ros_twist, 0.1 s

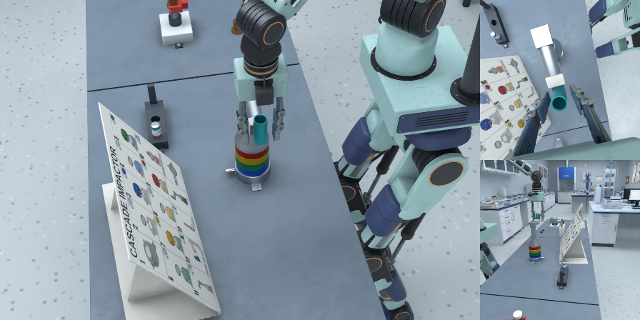R 398 203 1065, 0 -5 -100, -100 0 0, 50. Base. Camera 552 1170 2068, -7 -66 -74, -99 15 -3

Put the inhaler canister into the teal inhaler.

twist: {linear: {x: 0.007, y: -0.003, z: 0.147}, angular: {x: 0.00, y: 0.00, z: 0.00}}
gripper: {position: 0.050}
cmd_vel: {linear: {x: 0.000, y: 0.000}, angular: {z: 0.00}}
